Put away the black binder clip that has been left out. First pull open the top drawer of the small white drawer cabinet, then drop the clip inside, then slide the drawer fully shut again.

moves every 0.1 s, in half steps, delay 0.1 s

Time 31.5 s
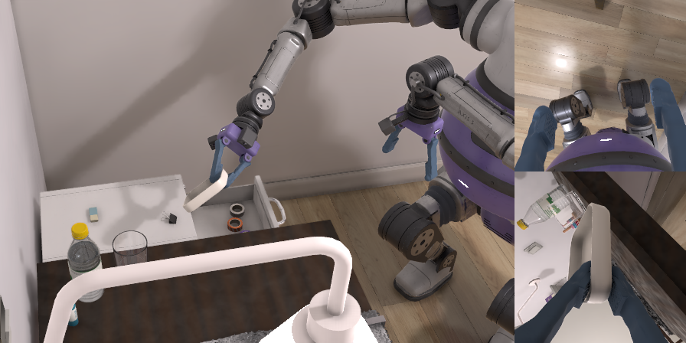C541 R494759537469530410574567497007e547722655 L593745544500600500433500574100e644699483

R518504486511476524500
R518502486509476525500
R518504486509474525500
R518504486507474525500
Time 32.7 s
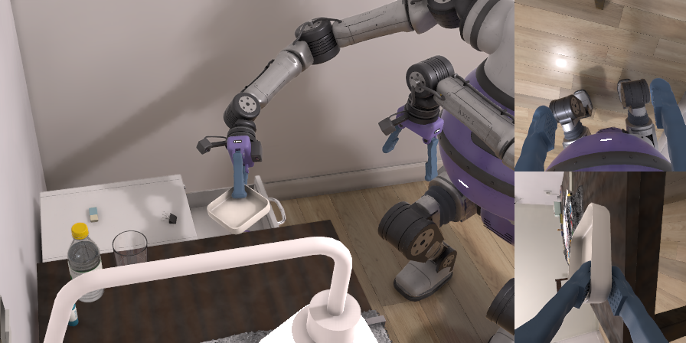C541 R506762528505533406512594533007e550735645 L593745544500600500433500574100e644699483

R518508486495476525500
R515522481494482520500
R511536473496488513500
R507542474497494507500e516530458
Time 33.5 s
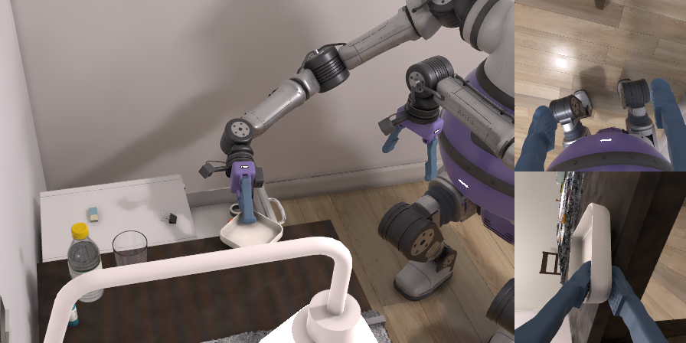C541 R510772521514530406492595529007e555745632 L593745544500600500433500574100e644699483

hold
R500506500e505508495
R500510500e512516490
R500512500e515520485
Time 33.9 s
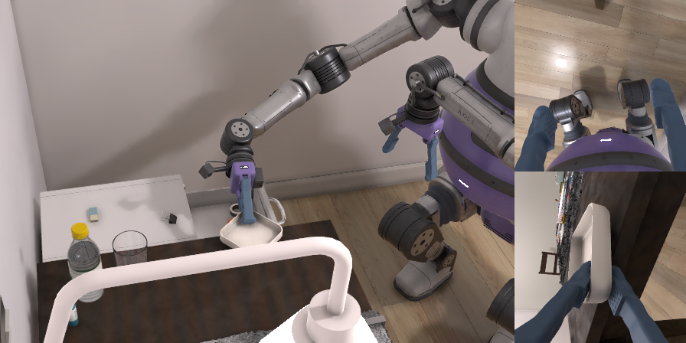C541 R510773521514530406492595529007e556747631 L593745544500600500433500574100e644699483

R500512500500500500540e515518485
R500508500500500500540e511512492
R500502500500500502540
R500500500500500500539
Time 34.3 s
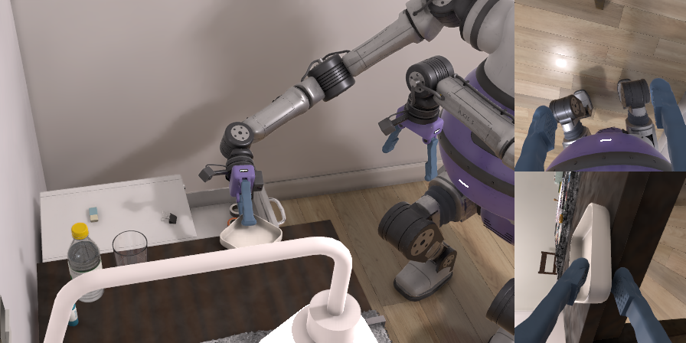C541 R510775521514530406491595529047e558749629 L593745544500600500433500574100e644699483

hold
R500500498500500500500
hold
hold
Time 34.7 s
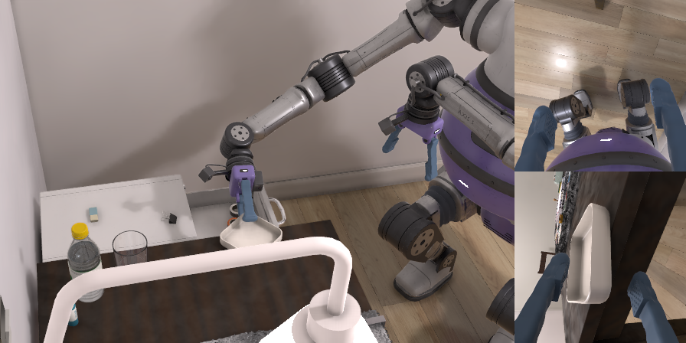C541 R510775521514530406492595529065e558749629 L593745544500600500433500574100e644699483

hold
R496500523
R495498546500500500535
R494498554502504500500
R497494545506508499500
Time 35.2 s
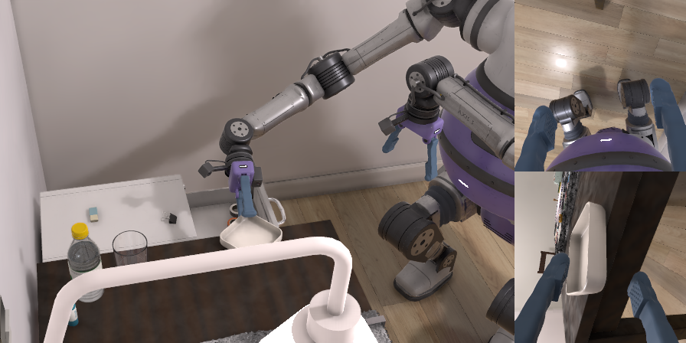C541 R509775527514531406492595530065e559750636 L593745544500600500433500574100e644699483

R501490524510516498500
R509486502514522497500
R512484490513524495500
R510482490511526496500
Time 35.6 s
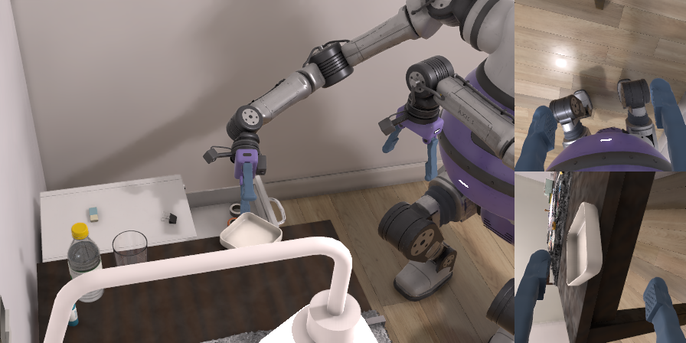C541 R510772531502539408498592539100e558747646 L593745544500600500433500574100e644699483

R510482490508528498500
R512482490508528498500
R512482490506528497500
R510482490504528499500
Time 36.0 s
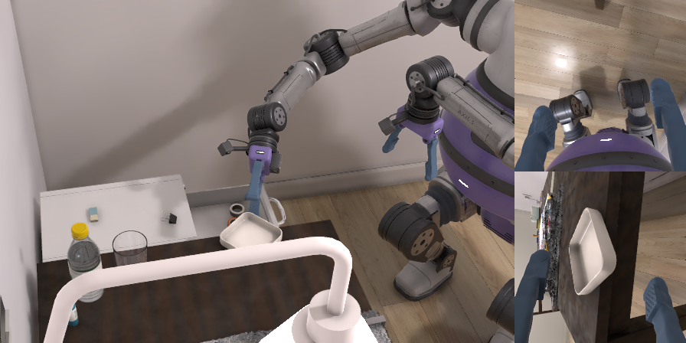C541 R512768528483545412508589544100e555742650 L593745544500600500433500574100e644699483

R510484490504528499500
R510482490502530500500
R510480490498530500500
R509480492498530502500
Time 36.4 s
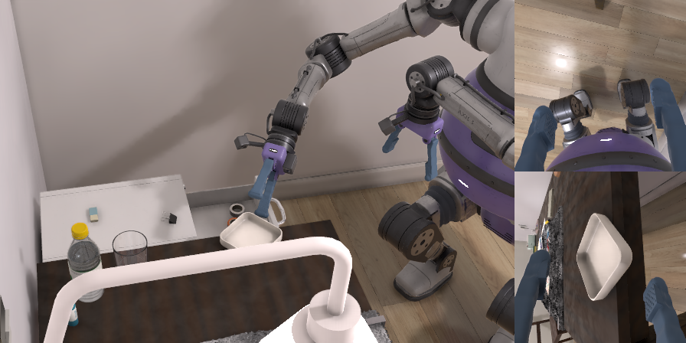C541 R515764526465546418518589543100e560750646 L593745544500600500433500574100e644699483

R509482492496530503500
R508482488494528503500
R508488478496520503500
R506496468498510502500
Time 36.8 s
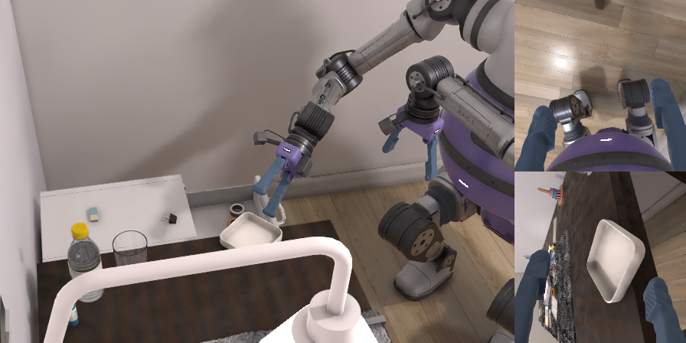C541 R517760524448543426524590535100e567758638 L593745544500600500433500574100e644699483

R504500477
hold
R500502500500500500500
hold
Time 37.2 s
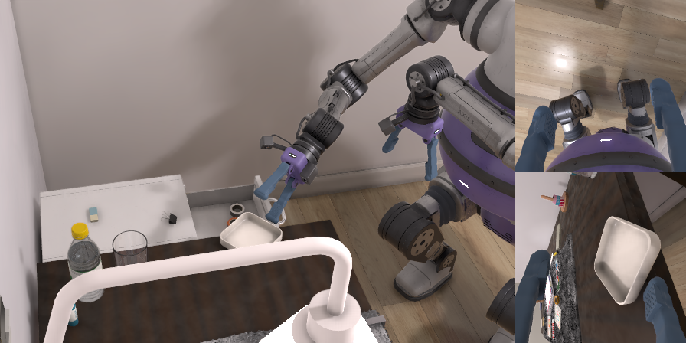C541 R518760520446542427525591534100e568759634 L593745544500600500433500574100e644699483

hold
hold
R494500491
R486500482
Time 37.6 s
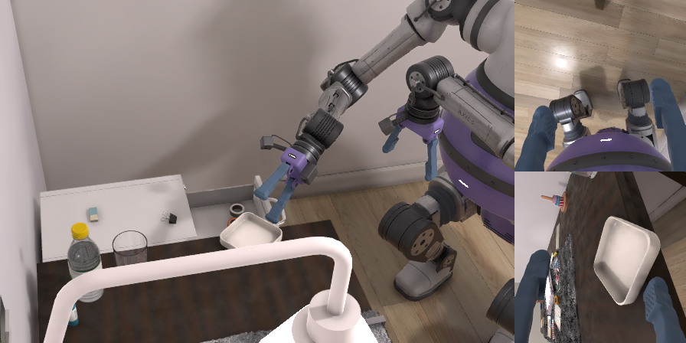C541 R517760519446542427525591534100e568759633 L593745544500600500433500574100e644699483

R479498476
R474498470
R468500459
R464500452
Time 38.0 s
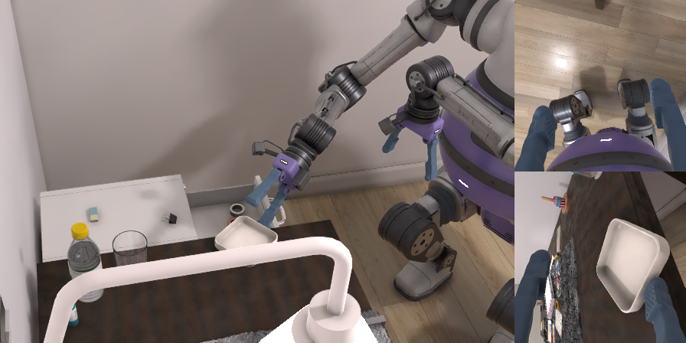C541 R512760512446543427525590534100e566757626 L593745544500600500433500574100e644699483

R462500448
R462500448
R462500448
R464500448
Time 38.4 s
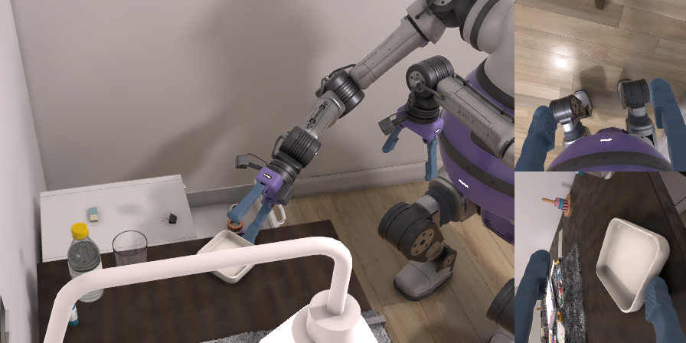C541 R503760501446543427525590535100e563751614 L593745544500600500433500574100e644699483

R462498448498500500500
R462498448
R462500448
R464500450
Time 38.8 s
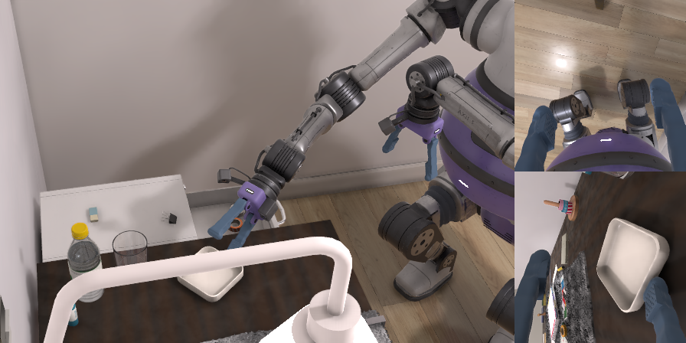C541 R494760489446542427525591534100e561743600 L593745544500600500433500574100e644699483

R469500457
R475500464
R479500474
R484500481
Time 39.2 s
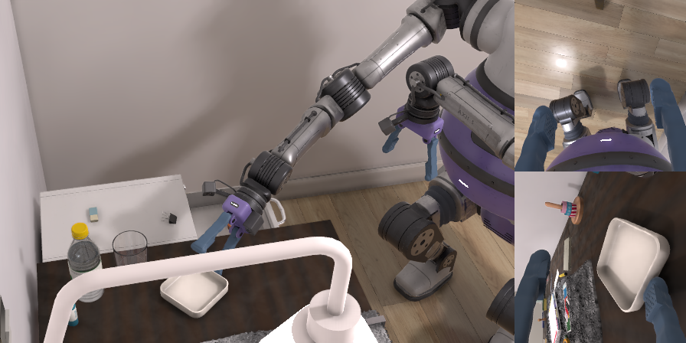C541 R488760481446542427525591534100e562733588 L593745544500600500433500574100e644699483

R492500489
hold
hold
R514488520
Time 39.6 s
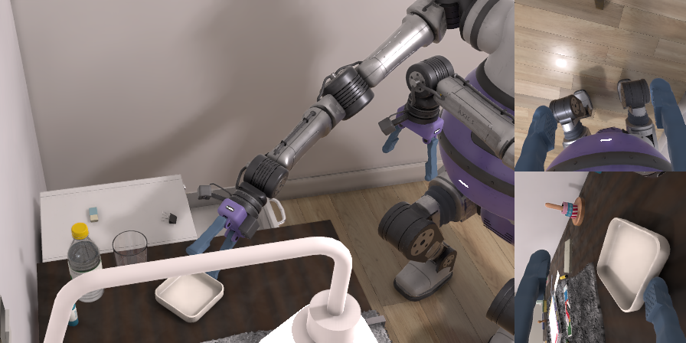C541 R487760479446542427525591534100e562731586 L593745544500600500433500574100e644699483

R526476538504500501460
R517482544514500508460
R501492535523500514460
R490506531530500517500
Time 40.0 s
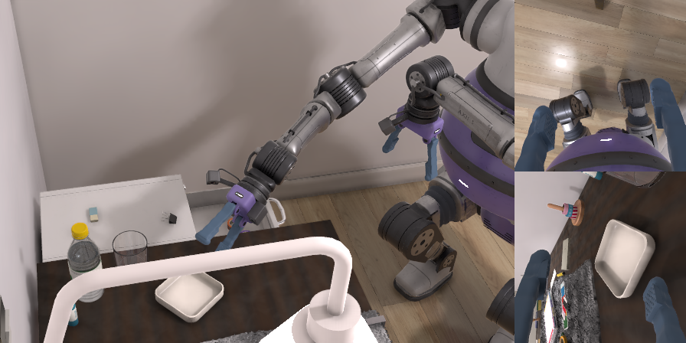C541 R490756487443546431520588543083e559737596 L593745544500600500433500574100e644699483

R482512532532500518466
R477520541532500518500
R475524550532500516500e493504518
R474528558532500516500e490506524
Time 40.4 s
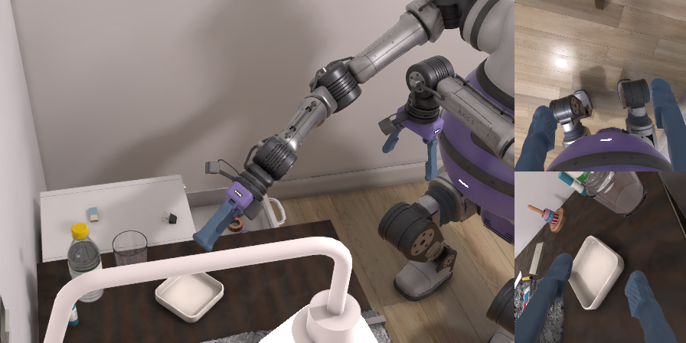C541 R486760496437553443508577563049e557736599 L593745544500600500433500574100e644699483

R474528564534500516500e486502533
R472528568534498516500e485502538
R473530570533498514500
R471532573533498514500
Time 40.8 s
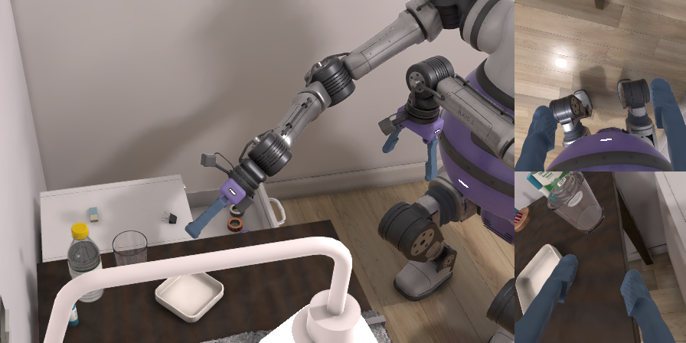C541 R480767511430557457499559581049e554737607 L593745544500600500433500574100e644699483

R472532575533498514500
R472530575533498512500
R472530575533498512500
R474530574535498512500
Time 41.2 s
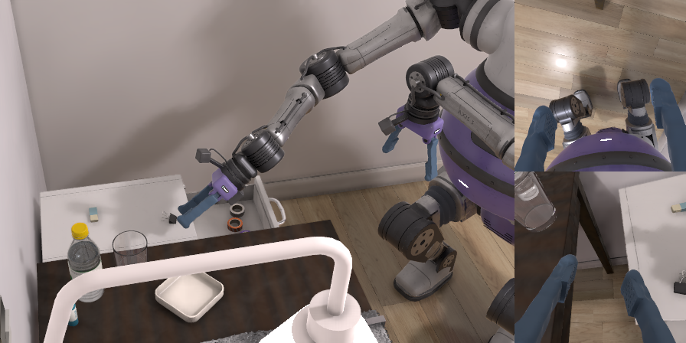C541 R473774528425559471493536593049e551737616 L593745544500600500433500574100e644699483

R473530572535498512500
R472530575535500512500
R473530572534500510500
R479524559528498507500
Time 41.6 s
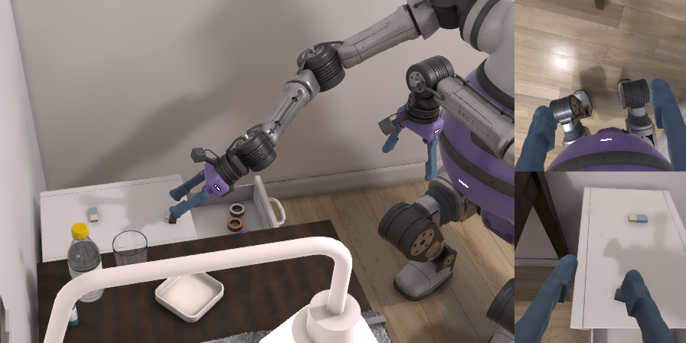C541 R467780544420559486490510599049e550737622 L593745544500600500433500574100e644699483

R482516544520498506500
R490508524511500504500
hold
hold
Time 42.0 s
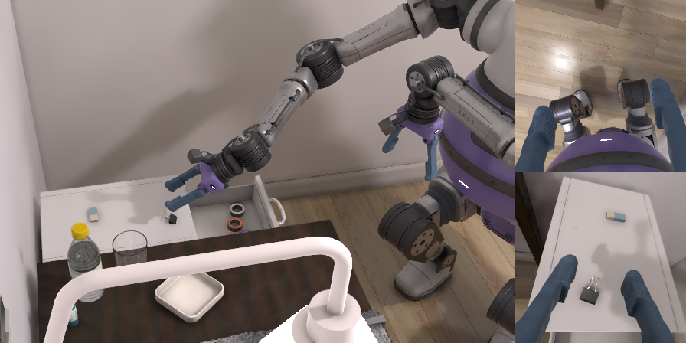C541 R465782551419557491489500599049e550737624 L593745544500600500433500574100e644699483

hold
R496526499
R491550498500502500500
R489558498
R489550498500502500500
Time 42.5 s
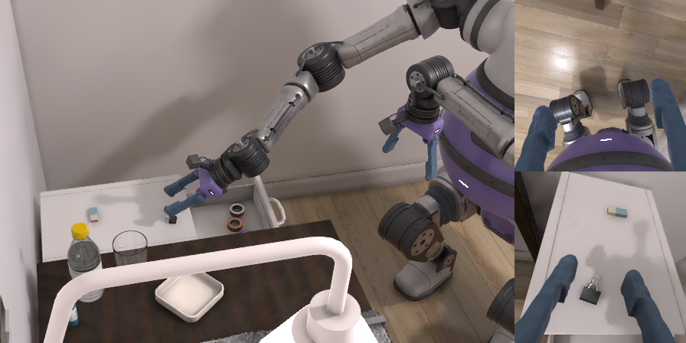C541 R464790550419557492490500599049e552739619 L593745544500600500433500574100e644699483

R492542500
R494532499
R496516501
hold
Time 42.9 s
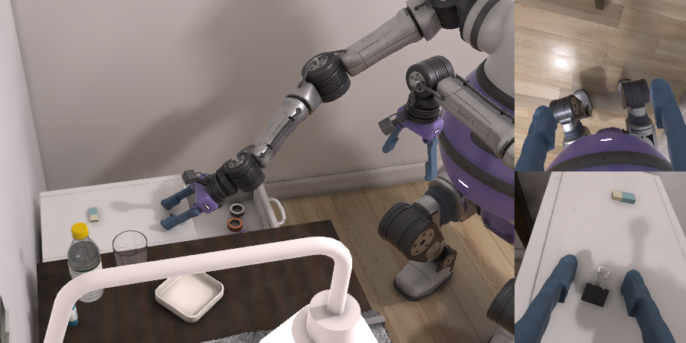C541 R462798550418557492490500600049e554740614 L593745544500600500433500574100e644699483

hold
R500500500500500500460
R500500500500500500460
R500500500500500500460
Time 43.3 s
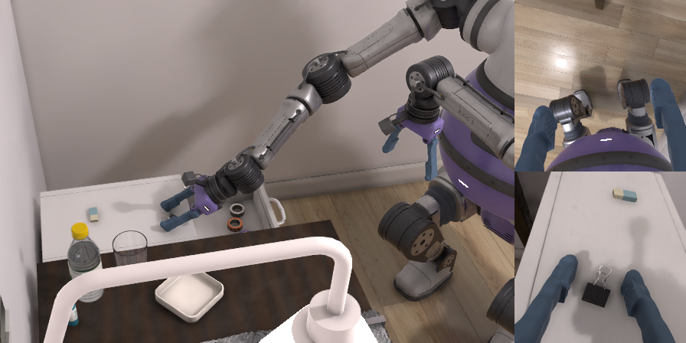C541 R462798550418557492490500600033e554740614 L593745544500600500433500574100e644699483

R500500500500500500467
hold
hold
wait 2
R502476502
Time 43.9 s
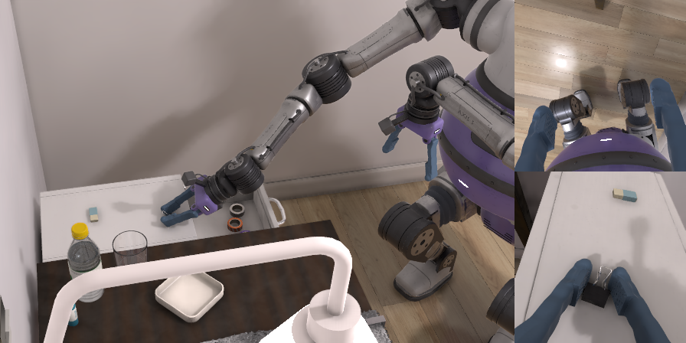C541 R462798550418557492490500600020e554740614 L593745544500600500433500574100e644699483

R511458506499500496500
R541470523498500490500
R572498537499498486500
R584514543499498484500
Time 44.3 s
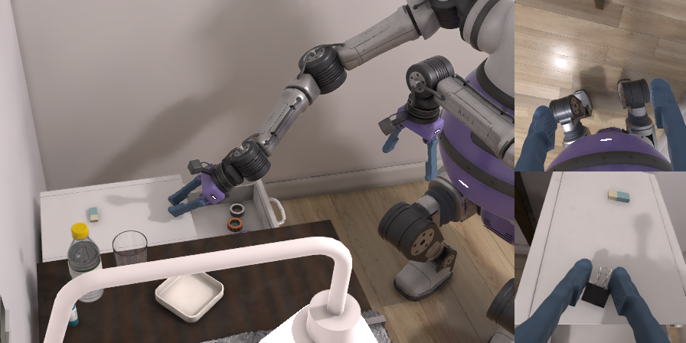C541 R471792555422562491489501599020e552740628 L593745544500600500433500574100e644699483

R584526543499500482500
R566550536499500484500
R544572526500498488500
R517584513
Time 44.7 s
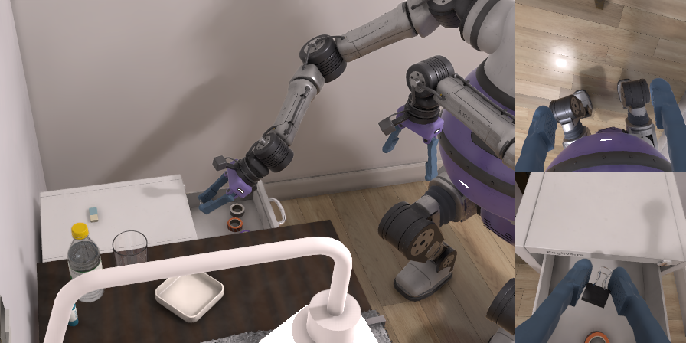C541 R485802562430570490489503599020e554743640 L593745544500600500433500574100e644699483

R496582503
R492566500
R498546498
R502524500500500500500
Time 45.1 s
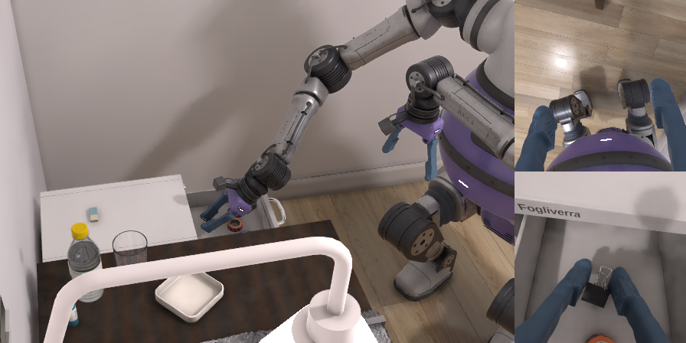C541 R484817563430571490489503599020e557748634 L593745544500600500433500574100e644699483

hold
R500500500
hold
R498498500500500500522
hold
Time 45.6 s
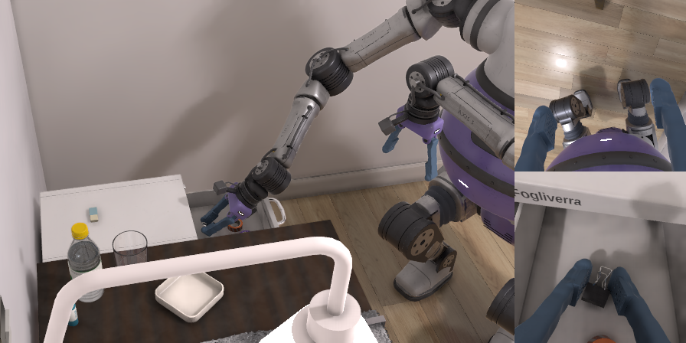C541 R484818563430571490489503599020e557748634 L593745544500600500433500574100e644699483

R500500500
hold
R502496500
R504472499
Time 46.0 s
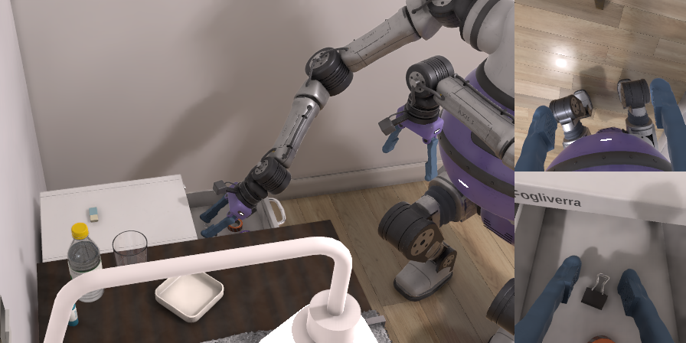C541 R485818563430571490489503599042e557748634 L593745544500600500433500574100e644699483

R509448502500500500460
R526432509500500500460
R550432517500500498460
R572450527498500498460
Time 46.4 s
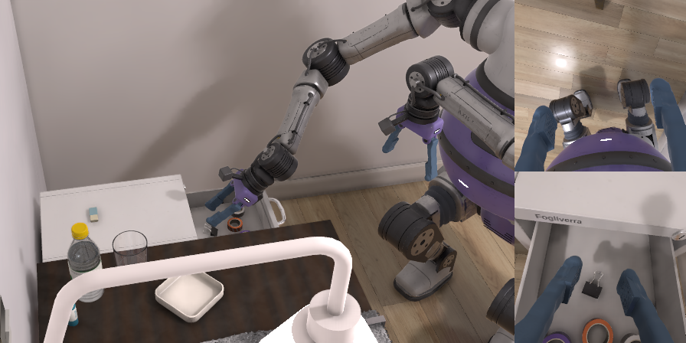C541 R491804565431571489488504599020e555744643 L593745544500600500433500574100e644699483

R586472534496500501500
R592486535496498501500
R596492532496498499500
R598500532495498497500
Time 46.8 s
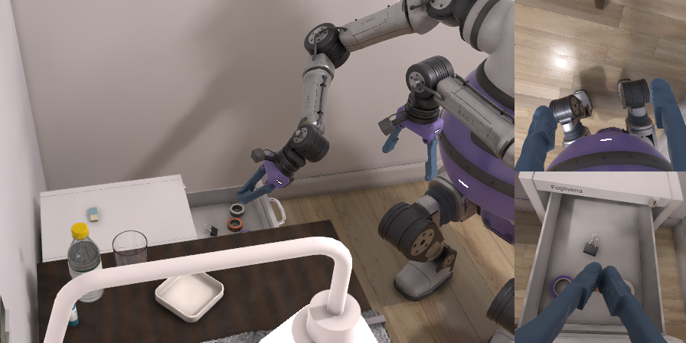C541 R511799572431571486487507599000e558742657 L593745544500600500433500574100e644699483

R595510529495498497500
R582530523496498499500
R560546515496498499500
R528554507
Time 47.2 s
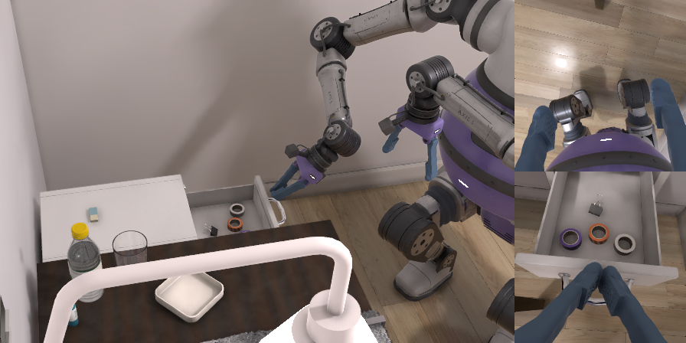C541 R528805577432571482486511598000e562744664 L593745544500600500433500574100e644699483

R500550500498500500500
R493530497
hold
hold
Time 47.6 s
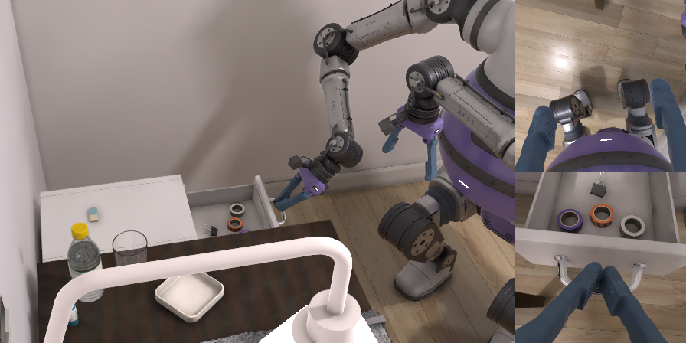C541 R528812577432571481486512598000e564747663 L593745544500600500433500574100e644699483

hold
R479500496
R457500490
R435500482
R418500477
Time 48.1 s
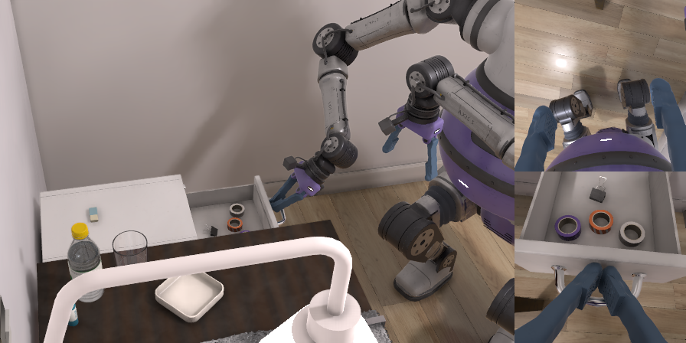C541 R523812575432571482485512598000e562746660 L593745544500600500433500574100e644699483

R410500475
R410498475
R410498477
R412498476
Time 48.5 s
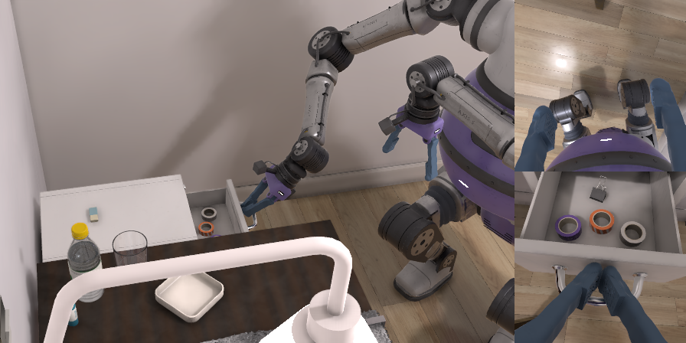C541 R503812570432571482486512598000e558745652 L593745544500600500433500574100e644699483

R414498478
R419498479
R433498482
R451500487
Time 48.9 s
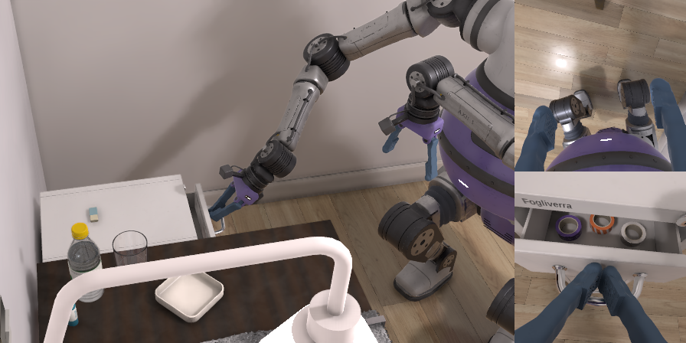C541 R484812565432571482486512598000e555745641 L593745544500600500433500574100e644699483

R461500489
R470500492
R485500495
R491500498
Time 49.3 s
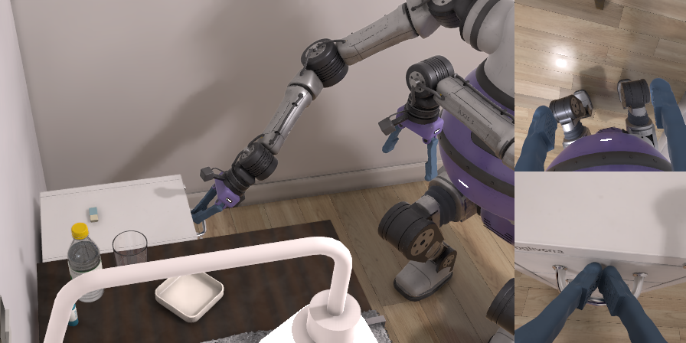C541 R477812563432571482486512598000e554744637 L593745544500600500433500574100e644699483

hold
hold
R513492504
R534480510500500500540
R558468515500500500540
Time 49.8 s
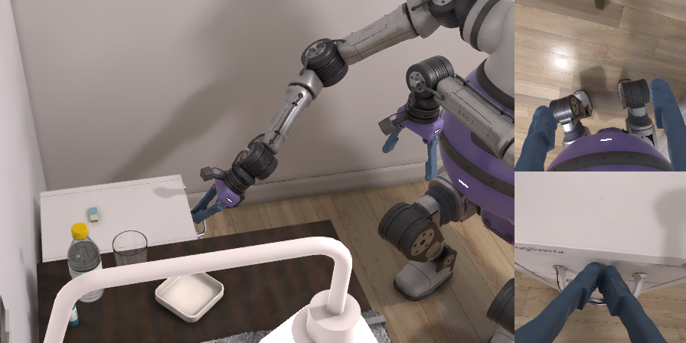C541 R479810564432571481485512598000e554744641 L593745544500600500433500574100e644699483

R567456518500500500540
R569448519500500500540
R565446518500500500540
R554456514502502500531
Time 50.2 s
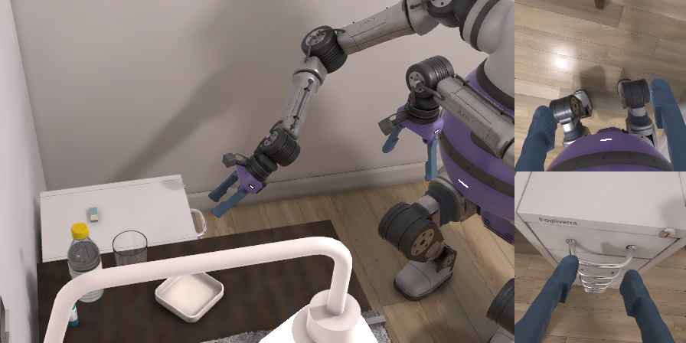C541 R493800567432570481485512598054e555740653 L593745544500600500433500574100e644699483

R539470511
R522484506
R507494503
hold
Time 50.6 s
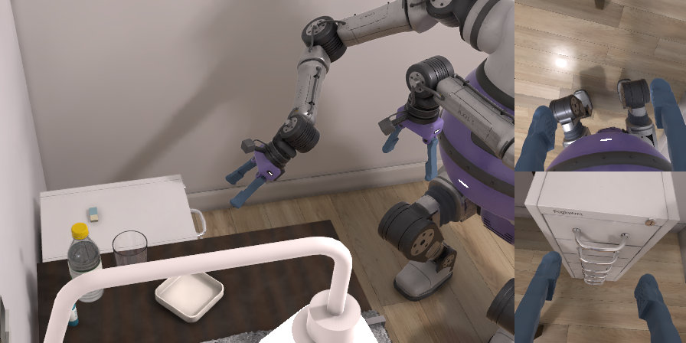C541 R500794569431571482486511598080e555739656 L593745544500600500433500574100e644699483

hold
hold
hold
hold
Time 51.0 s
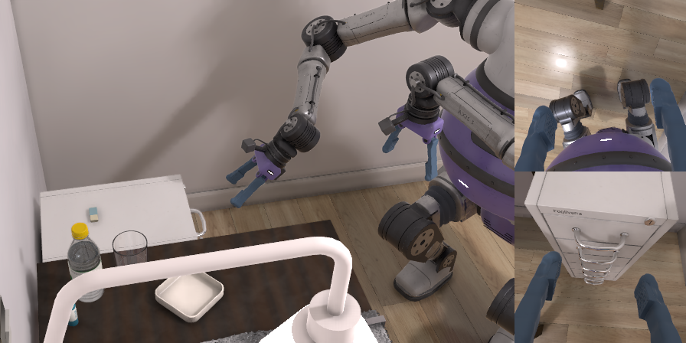C541 R500794569432571482486511598080e555739656 L593745544500600500433500574100e644699483

hold
hold
hold
hold
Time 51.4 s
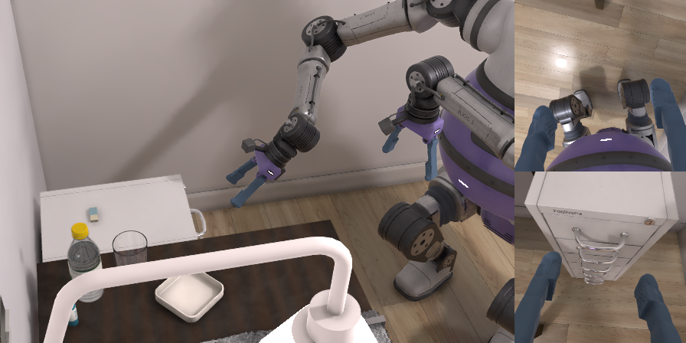C541 R500794569432571482486511598080e555739656 L593745544500600500433500574100e644699483

done
